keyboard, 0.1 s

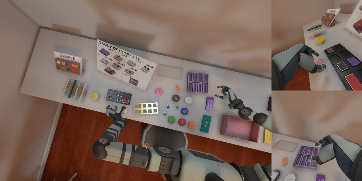R 519 1004 119, -62 75 24, 37 1 93, 28, tips 13 11 104, 13 68 105, 5 36 63, -8 34 55. L -179 1179 25, 6 87 49, 99 0 -11, 23, tips 13 -14 104, 13 -63 105, 5 -36 62, -9 -34 55. Base. Camera 1239, -1 99 12, 100 1 0

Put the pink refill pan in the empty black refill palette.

L> a2 f6 z2 thumb 1 -1 0
